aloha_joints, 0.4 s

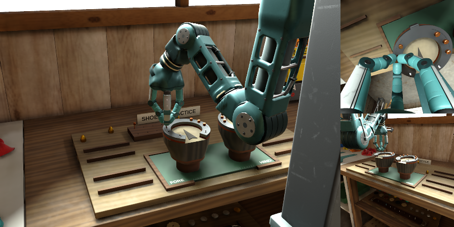R joints -14 1 129 16 -92 161, 394 108 1039, 1 0 -100, -78 -63 0, 3, tips 0 -11 152, 8 4 152, -9 5 152. Torso joints 836. Base. Camera -417 442 1417, 85 -36 -38, -39 -92 0
[-0.242, 0.018, 2.244, 0.275, -1.606, 2.805, 0.02, 0.000, -0.011, 0.152, 0.008, 0.004, 0.152, -0.009, 0.005, 0.152, 0.836, 0.000, 0.000, 0.000]

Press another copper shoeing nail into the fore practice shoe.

[-0.242, 0.012, 2.233, 0.275, -1.591, 2.801, 0.00, 0.000, 0.001, 0.146, -0.007, -0.004, 0.142, 0.005, -0.002, 0.144, 0.836, 0.000, 0.000, 0.000]
